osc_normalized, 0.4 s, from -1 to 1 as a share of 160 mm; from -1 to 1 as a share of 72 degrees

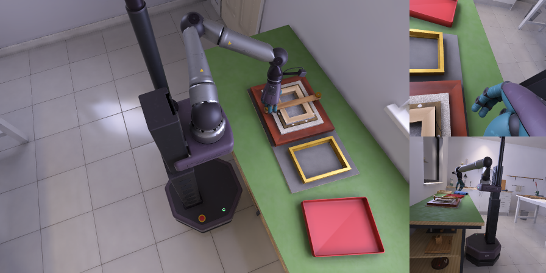R 407 48 1004, 29 8 -95, -63 -74 -26, 40, tips 15 19 125, 23 74 125, 6 74 125, -10 40 66, -21 39 60. Base. Camera -82 -456 1989, 12 43 -90, 94 -35 -4

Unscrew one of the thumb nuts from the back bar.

[0.029, 0.197, -0.231, -0.003, 0.178, -0.254, 0.16, 0.000, 0.000, 0.000, 0.000, 0.000, 0.000, 0.000, 0.000, 0.000, 0.000, 0.000, 0.000, 0.000, 0.000, 0.000, 0.000, 0.000, 0.000]
